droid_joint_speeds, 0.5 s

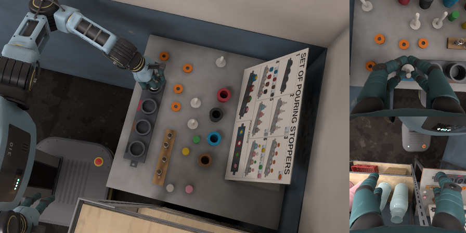R joints 106 42 -54 132 -46 113 -167, 234 -133 348, 0 0 -100, 0 100 0, 112, tips 19 -66 131, 19 66 131, -19 66 131, -19 -66 131. L joints -20 66 19 127 -120 78 -65, 435 375 96, 42 -2 -91, -4 -100 0, 0, tips 19 6 131, 19 -7 130, -19 -11 131, -19 14 131. Torso joints 686. Base. Camera 573 -37 1295, -5 24 -97, 99 16 -1

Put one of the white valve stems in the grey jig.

[0.00, 0.00, 0.00, 0.00, 0.00, 0.00, 0.00, 0.00, 0.000, 0.000, 0.000, 0.000, 0.000, 0.000, 0.000, 0.000, 0.000, 0.000, 0.000, 0.000, -0.05, -0.04, -0.09, -0.05, -0.10, -0.12, -0.02, 1.00, 0.000, 0.000, 0.000, 0.000, 0.000, 0.000, 0.000, 0.000, 0.000, 0.000, 0.000, 0.000, 0.000, 0.000, 0.000, 0.000]
